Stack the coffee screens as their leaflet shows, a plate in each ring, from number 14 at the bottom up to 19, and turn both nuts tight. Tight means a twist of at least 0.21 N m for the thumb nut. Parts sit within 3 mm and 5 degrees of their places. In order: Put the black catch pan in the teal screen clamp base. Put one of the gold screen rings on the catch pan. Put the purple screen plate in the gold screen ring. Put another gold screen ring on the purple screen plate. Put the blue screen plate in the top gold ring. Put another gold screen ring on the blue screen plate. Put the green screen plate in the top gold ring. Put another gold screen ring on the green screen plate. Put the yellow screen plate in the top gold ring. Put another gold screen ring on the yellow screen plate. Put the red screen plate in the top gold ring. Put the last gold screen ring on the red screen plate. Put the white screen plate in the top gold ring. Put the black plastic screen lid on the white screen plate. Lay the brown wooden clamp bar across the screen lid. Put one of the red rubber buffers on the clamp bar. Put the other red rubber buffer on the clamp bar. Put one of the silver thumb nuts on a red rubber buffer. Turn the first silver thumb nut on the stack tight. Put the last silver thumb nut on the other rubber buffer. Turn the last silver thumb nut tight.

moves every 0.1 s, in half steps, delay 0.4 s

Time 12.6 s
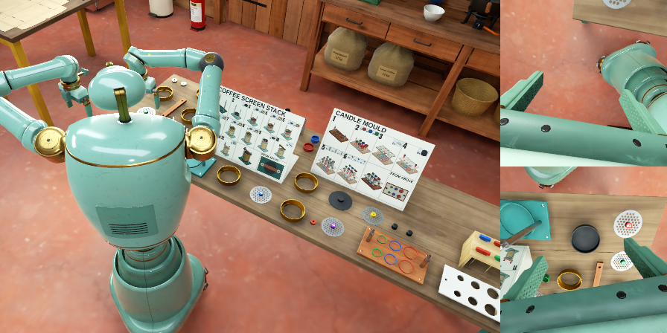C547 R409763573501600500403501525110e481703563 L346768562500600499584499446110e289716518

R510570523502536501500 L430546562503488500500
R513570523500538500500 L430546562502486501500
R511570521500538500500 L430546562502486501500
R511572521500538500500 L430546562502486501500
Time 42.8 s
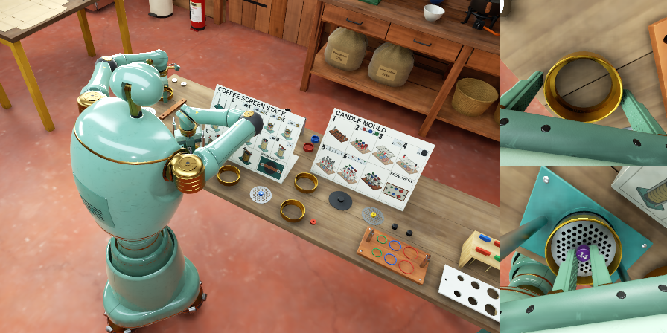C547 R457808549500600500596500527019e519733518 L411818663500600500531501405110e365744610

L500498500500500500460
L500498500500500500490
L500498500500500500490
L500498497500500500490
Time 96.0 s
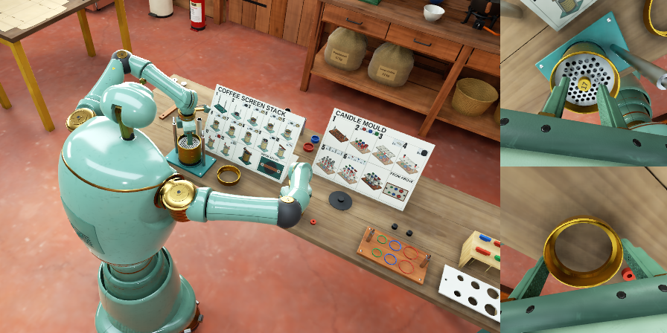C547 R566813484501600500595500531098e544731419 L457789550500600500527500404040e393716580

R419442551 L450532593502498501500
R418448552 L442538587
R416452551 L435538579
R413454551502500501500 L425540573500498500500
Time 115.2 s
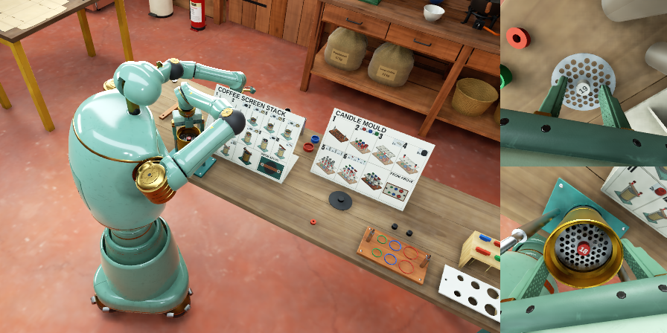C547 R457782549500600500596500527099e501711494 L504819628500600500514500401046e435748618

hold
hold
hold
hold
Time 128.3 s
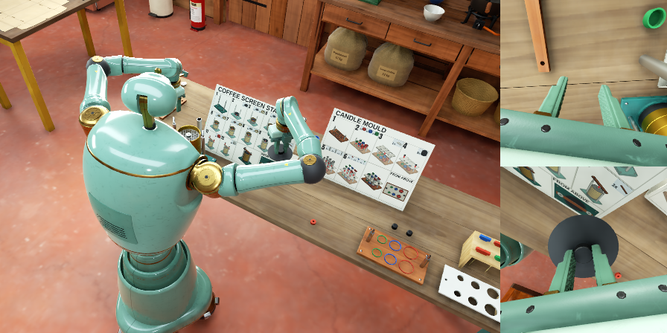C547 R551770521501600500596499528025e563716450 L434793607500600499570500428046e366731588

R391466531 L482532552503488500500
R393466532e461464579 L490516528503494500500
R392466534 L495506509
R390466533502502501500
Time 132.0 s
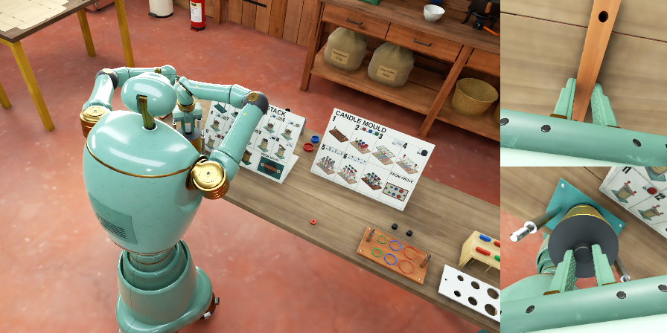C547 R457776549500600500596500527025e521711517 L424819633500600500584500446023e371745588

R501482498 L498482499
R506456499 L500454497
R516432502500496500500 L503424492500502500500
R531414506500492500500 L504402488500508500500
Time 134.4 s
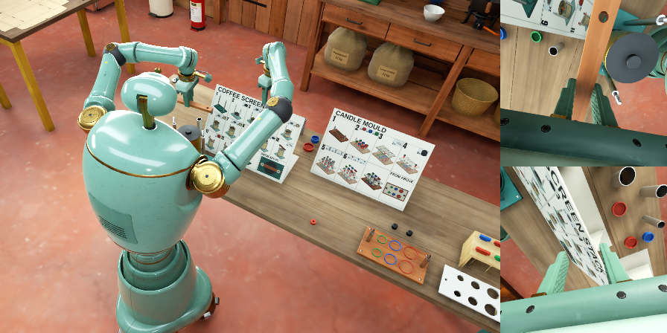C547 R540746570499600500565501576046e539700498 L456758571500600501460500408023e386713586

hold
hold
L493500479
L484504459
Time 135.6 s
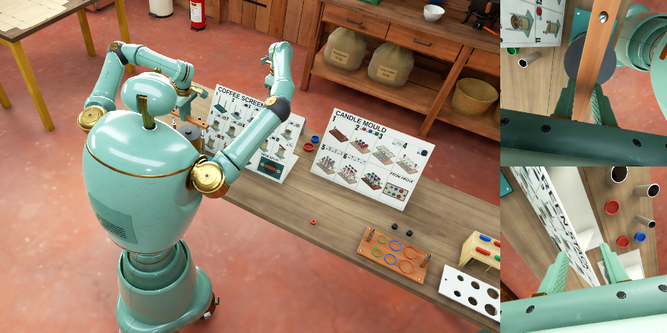C547 R544747572500600500562500579046e538701501 L454761553500600500451500413023e390711585

L500506500
L500514500
L500516500
L500514500
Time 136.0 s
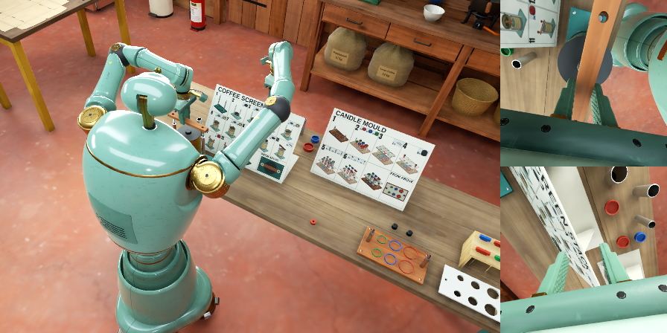C547 R544747572500600500562500579046e538701501 L454763551500600500451500413023e391713586

L498508499
L498504499
hold
hold
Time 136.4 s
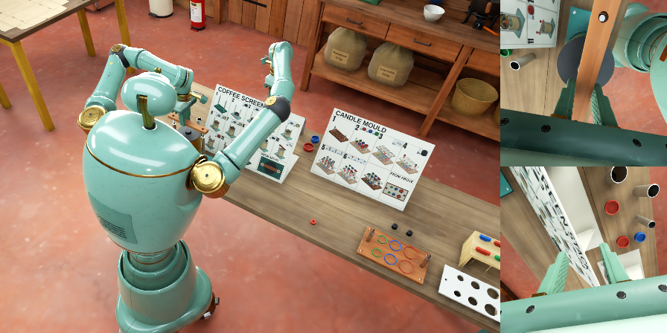C547 R544747572500600500562500579046e538701501 L454766552500600500451500413023e391715586

L500510500
L498522499
L498522499
L500516500
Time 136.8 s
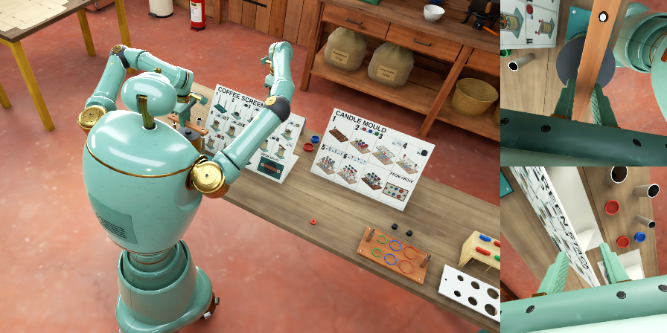C547 R544747572500600500562500579046e538701501 L454767552500600500451500413023e391716587

L500508497
L500502497
hold
hold
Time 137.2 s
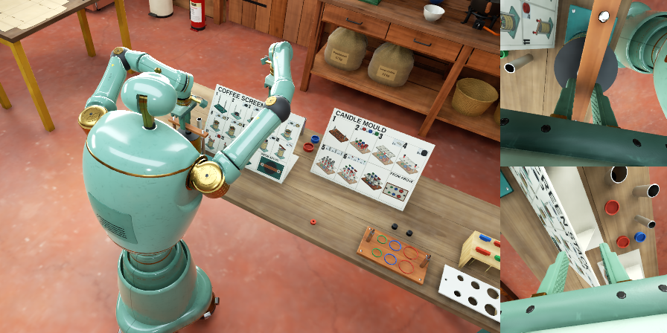C547 R544747572500600500562500579046e538701501 L454771552500600500451500413023e392718587

L500508500
L500514500
L498510499
hold
L498502499
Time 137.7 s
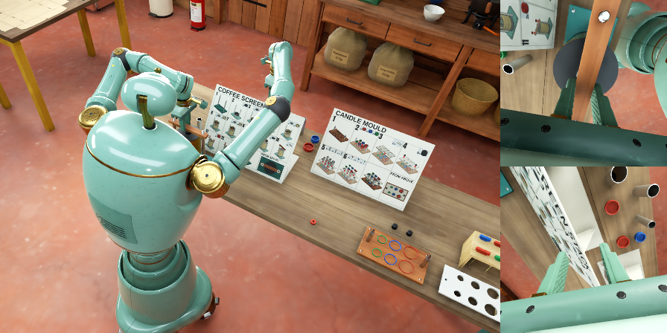C547 R544747572500600500562500579046e538701501 L454772551500600500451500413023e392719587

hold
hold
hold
L498500499500500500521
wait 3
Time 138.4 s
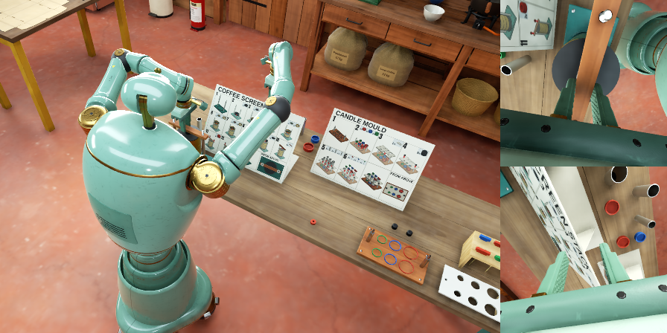C547 R544747572500600500562500579046e538701501 L454773552500600500451500413023e392720588

L500494500
L496470505
L489446511500496500500
L470438532500488500505
L450444557500480500500
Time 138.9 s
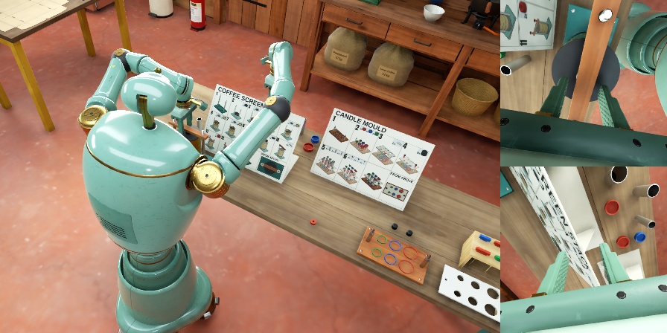C547 R544747572500600500562500579046e538701501 L454774551500600500451500413044e392720588

L436470574500474500497e407498498
L429498584502470501500e406518497
L425518586502468501500e407530492
L427528583502468501500e413538490
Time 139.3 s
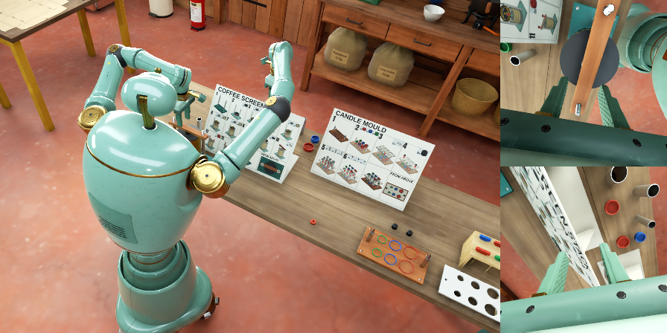C547 R544747572500600500562500579046e538701501 L452766553500600500453500412044e386714587

L427538583502470501500e417538485
L430542582502472501500e427542483
L431544581502472501500e434542481
L431546578502470501500e445536479
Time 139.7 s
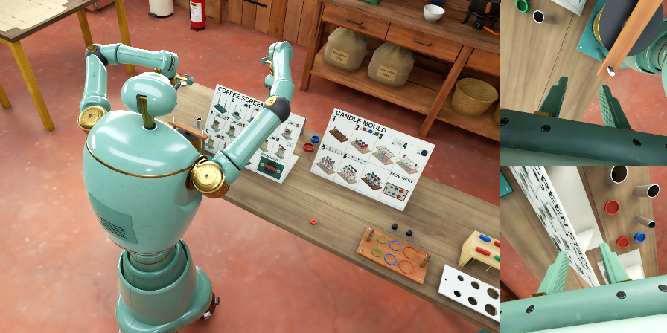C547 R544747572500600500562500579046e538701501 L436762572501600500474500403046e366716585

L430548579502470501500
L431548581502472501500
L431548581500472500500
L431546578500472500500
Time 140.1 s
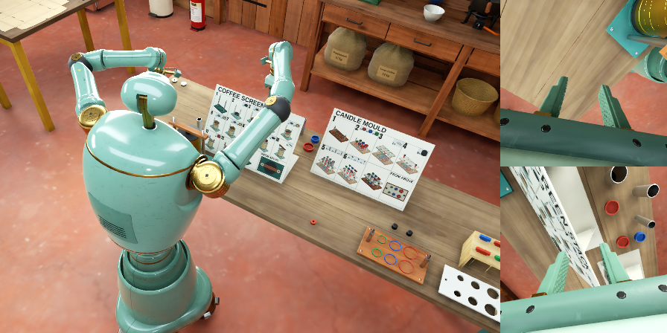C547 R544747572500600500562500579046e538701500 L421771589501600500495500400046e350725582

L431548578502472501500
L432548579502472501500
L432546579502472501500
L431546578502472501500
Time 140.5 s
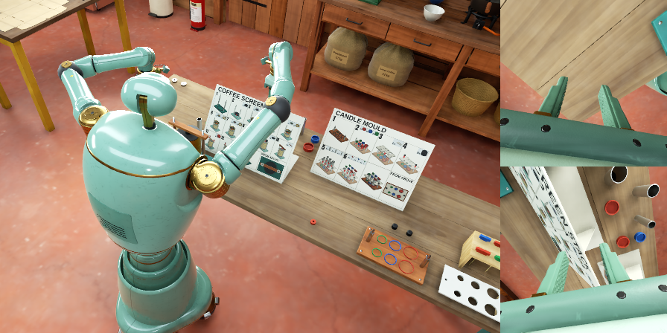C547 R544747572500600500562500579046e538701501 L406781606501600499517499401046e340732577

L431548578502472501500
L432548579502472501500
L432546579503472502500
L434546578503472502500
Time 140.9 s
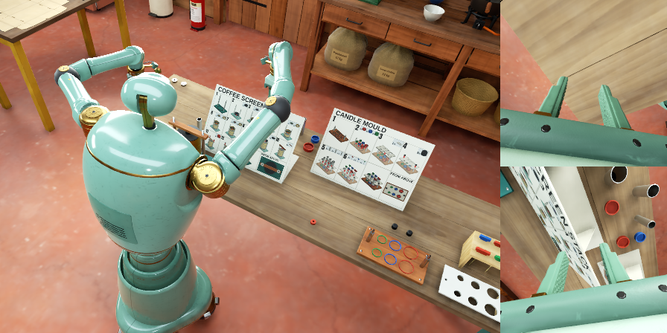C547 R544747572500600500562500579046e538701501 L392791622500600499537499407046e337736575

L444540565503476500500e535512520
L456532549503482500500
L476514527503490502500
hold
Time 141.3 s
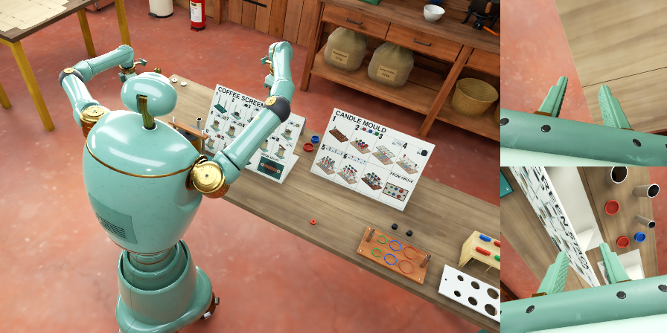C547 R544747572500600500562500579046e538701501 L377801639500600499556499417046e341740578

L499500502
hold
hold
hold
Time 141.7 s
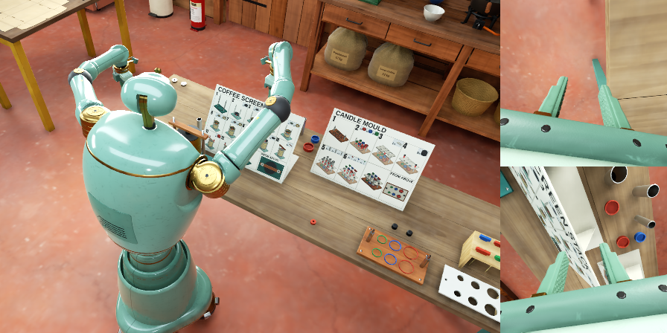C547 R544747572500600500562500579046e538701501 L367807649500600499566499425046e347742581

B500500495
B501501484
B502503472
B503504462
B504505452
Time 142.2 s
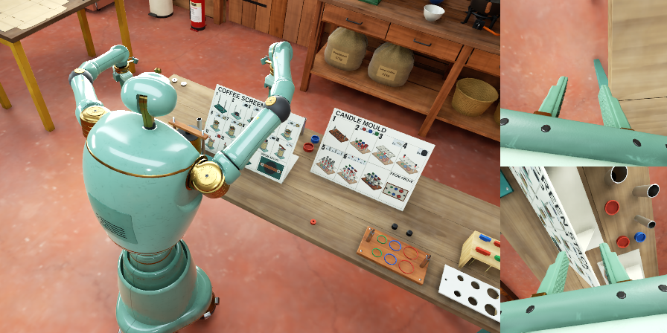C547 R544747572500600500562500579046e538701501 L367807650500600500567500425046e348742581

B505506443
B505506434
B505506429
B506507424
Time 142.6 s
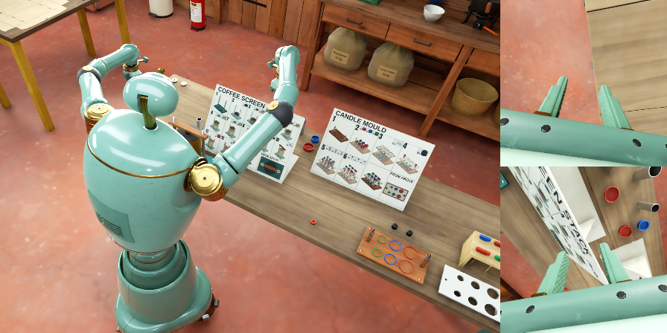C547 R552747564500600500568500574046e540701493 L381807655500600500561500421046e356742588

B507508422
B507508421
B506507421
B506507425
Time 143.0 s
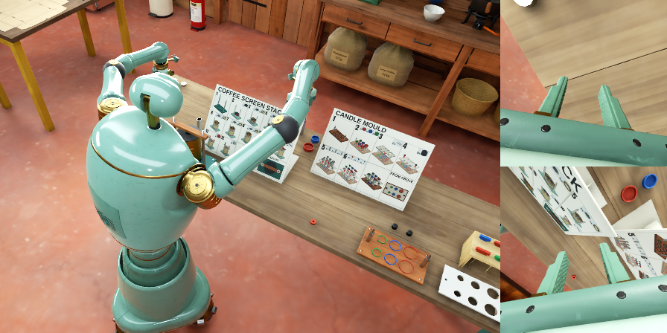C547 R568747541500600500580500560046e543701474 L417807663500600500545500411046e380742601

B506507429
B505506435
B504505443
B504505452
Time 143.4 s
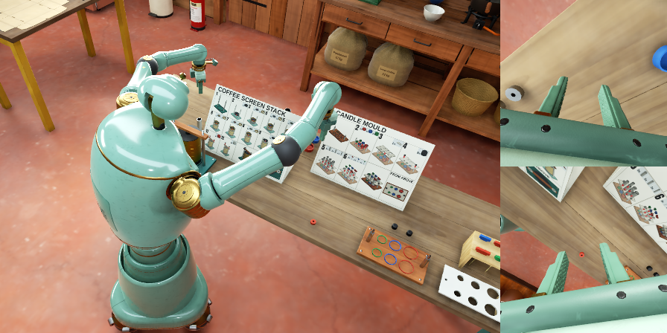C547 R581747510500600500592500539046e541701450 L463808663499600500523500403046e413742612

B503504462
B502503473
B501502484
hold
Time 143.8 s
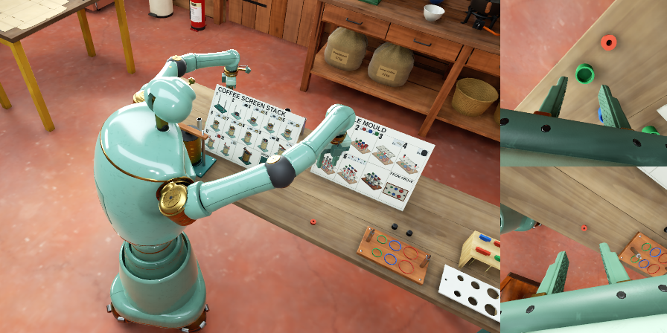C547 R586747484500600500597500522046e535701430 L497807656499600500505500400046e441742615

hold
hold
hold
hold
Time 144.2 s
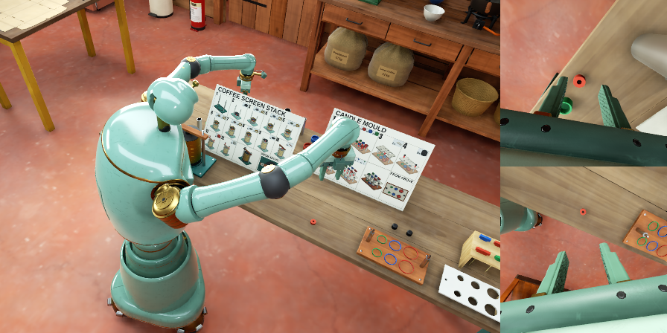C547 R587747469500600500599500512046e531701422 L516807649499600500495500400046e454742614

R499528502
R499560504
R499588504
R501604506
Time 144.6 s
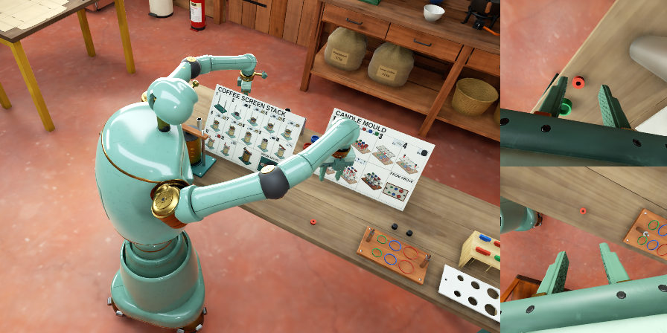C547 R586747468500600500599500512046e531701422 L517807649500600500494500400046e454742614

R501610506501498498500
R499608507
R498610506
R499608504
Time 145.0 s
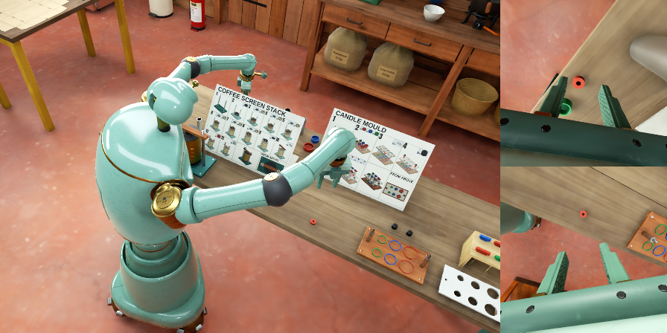C547 R587761469500600499599500512046e534707420 L516807649500600500494500400046e454742614

R499608507502498501500
R499604507
R499590504
R500568503
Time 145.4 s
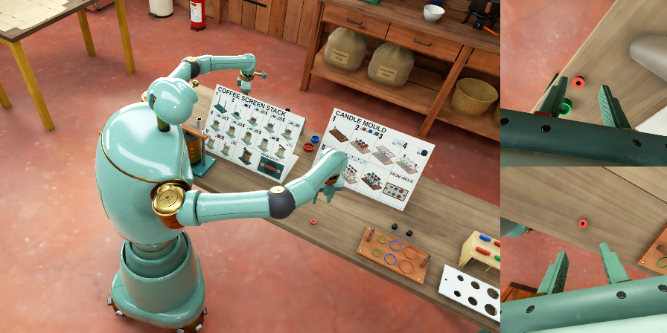C547 R587782471500600500599500512046e537719418 L516807649500600500494500400046e454742614

R499536502
hold
hold
R500498500
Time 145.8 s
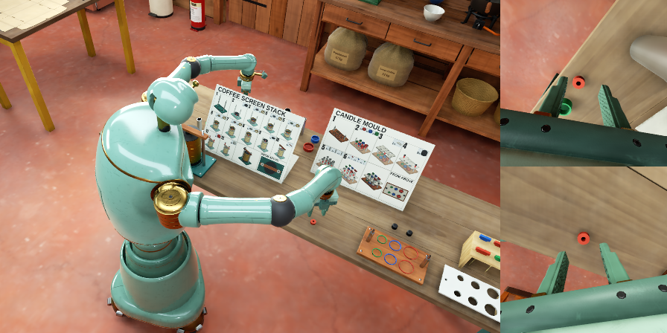C547 R587806472499600500599501513046e539732421 L517807649500600500494500400046e454742614

hold
R499502502 L497502500
R498520499 L485522506
R498538499 L473542512
R498542499 L478552508
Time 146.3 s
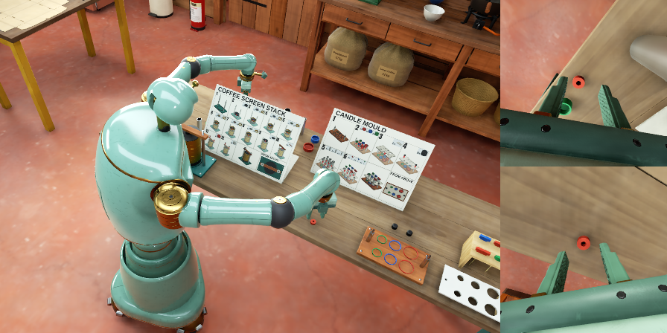C547 R587809472500600500599500513046e539734421 L516807649500600500494500400046e454742614

R498536499 L490550503
R498522499 L498534499
R498510499 L500514500
R500502500
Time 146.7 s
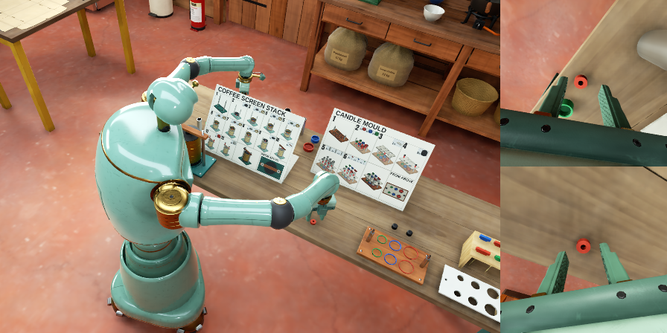C547 R587813472500600500599500513046e539737422 L514812650500600501494500400046e452744614

hold
hold
R498498499500500500460 L500500500500500500460
R498498499500500500460 L500500500500500500460
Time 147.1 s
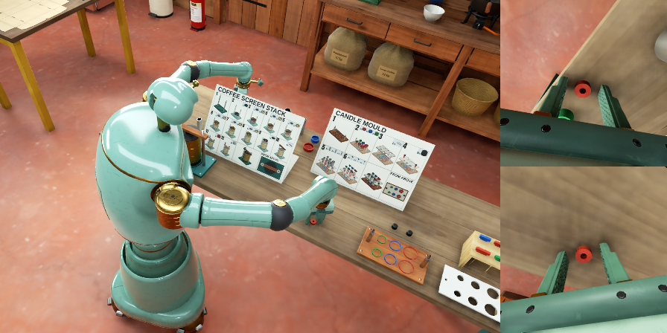C547 R587819472500600500599500513046e539740423 L513819650500600500494500400046e453747614

R500498500500500500460 L500500500500500500460
hold
hold
hold
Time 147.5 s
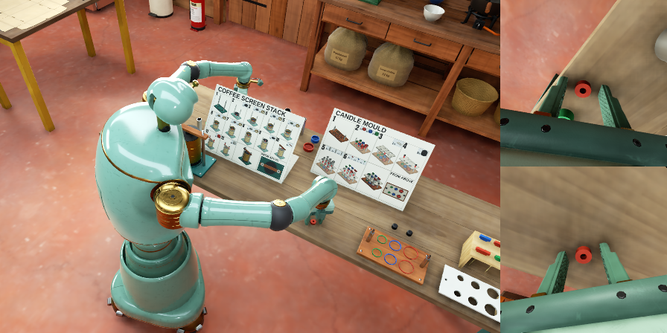C547 R587819472500600500599500513041e539741423 L513819650500600500494500400041e453747614

hold
R494474501 L498470499
R489446504 L498436499
R477424510 L495408496
R462414516500498500500 L495392493500498500500
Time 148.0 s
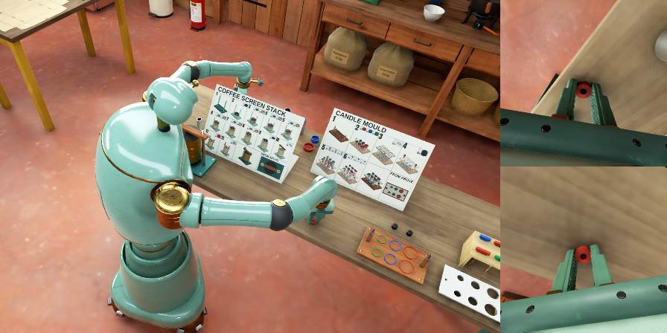C547 R587819472500600500599500513021e539741423 L513820650500600500494500400021e453747614

R451414523 L493388487
R443420527 L489390479500496500500
R435424530 L486390469500496500500e475458506
R432428531 L481394460499494502500
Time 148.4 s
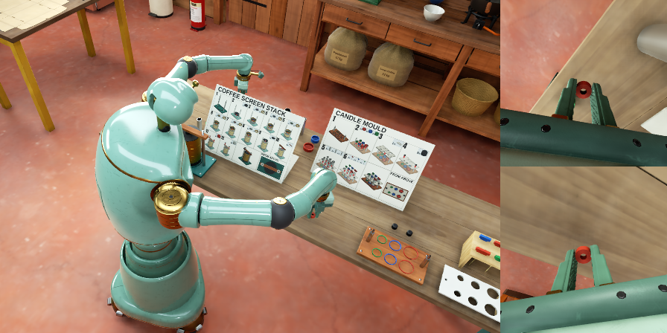C547 R584809473500600500599500513021e539734420 L513808650500600500494500400021e450743615

R428430533 L477398449499492502500
R427434534 L474408439499492502500
R426438536499498502500 L471416431499492502500
R423438539 L468422424497490500500
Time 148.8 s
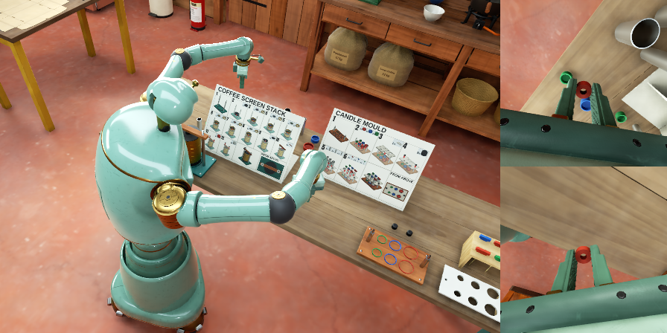C547 R573792479501600500599499514021e538723417 L511785646501600501496501400021e444734617

R423442536 L463432417496488502500
R422440538502498501500 L462438409498488503500
R423442536 L462450406499488502500
R426444536 L460456405499488502500
